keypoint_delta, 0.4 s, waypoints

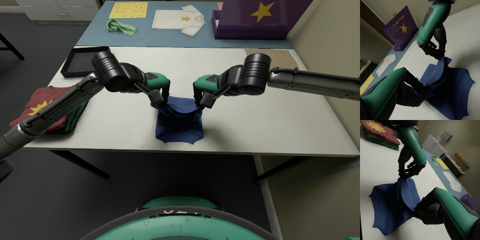R 71 400 318, -1 100 2, -59 -2 80, 0, tips 14 41 125, 22 53 126, 3 50 126, -12 47 122, -28 49 109. L -61 400 327, 2 100 2, -60 3 -80, 2, tips 15 -36 126, 22 -53 126, 5 -53 126, -13 -48 122, -28 -49 109. Base. Head 0 51. Camera 1298, 0 84 54, 100 0 0

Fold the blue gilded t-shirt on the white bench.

R501476527499500502499500502t504534483i497478490m501491495r500500500l500500500 L498475526505500506500500499t505463483i497521490m500510494r500500500l500499500 B500500500 E500500
